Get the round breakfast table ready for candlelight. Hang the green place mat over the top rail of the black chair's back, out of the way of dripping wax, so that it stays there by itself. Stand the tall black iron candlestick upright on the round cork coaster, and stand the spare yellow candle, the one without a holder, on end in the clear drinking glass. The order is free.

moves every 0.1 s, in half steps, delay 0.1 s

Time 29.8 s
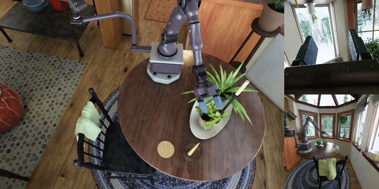C559 R585687354535549420591502540064e548611442

R561504597513476505500
R562506597513478505500
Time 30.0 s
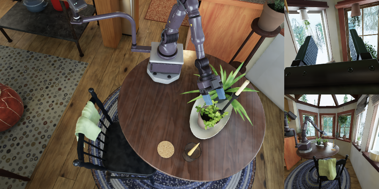C559 R592687365540553426587501549064e547609449

R566512594511478504500
R568520589509476503500
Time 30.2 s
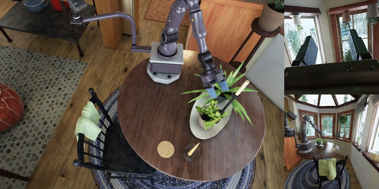C559 R599688375545557432583501556064e547608453

R566530577508476503500
R560536562504478501500
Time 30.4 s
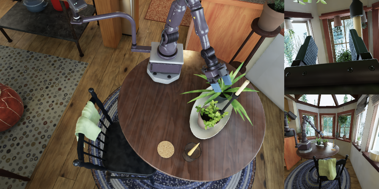C559 R606691384551560438578500563064e548608454

R546534542502482501500
R533524527500488500500
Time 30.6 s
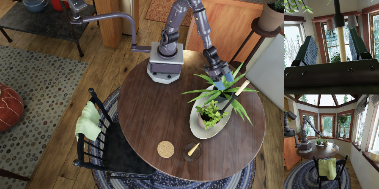C559 R611695389554560442573500568064e550609451

R517512512500494500500
R505504504
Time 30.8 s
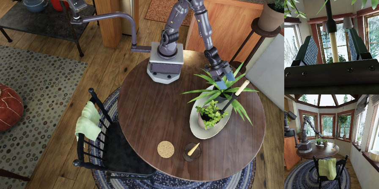C559 R613697391556560443571500570064e551609450

hold
hold
R512508483
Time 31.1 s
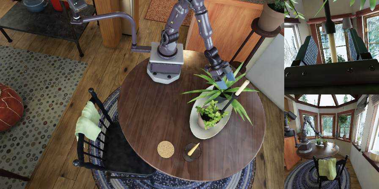C559 R614697391556560443571500570064e551609450

R525518467
R529522462
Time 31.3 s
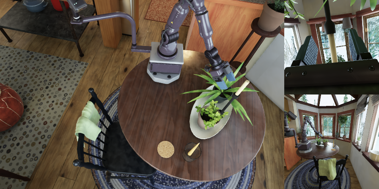C559 R616698388556560443571500570064e554611445

R528520463
R529516468
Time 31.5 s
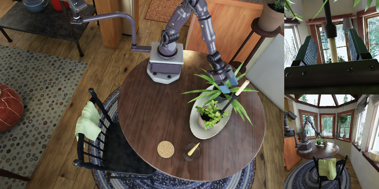C559 R619701384556560443571500570064e557613441

R527516472
R523514477
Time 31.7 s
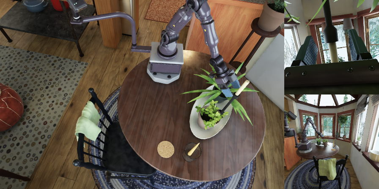C559 R622702381556560443571500570064e559615437

R518510481
R510506489
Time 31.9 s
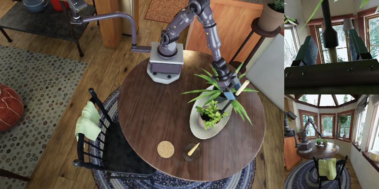C559 R624704378556560443571500570064e561616435

hold
hold
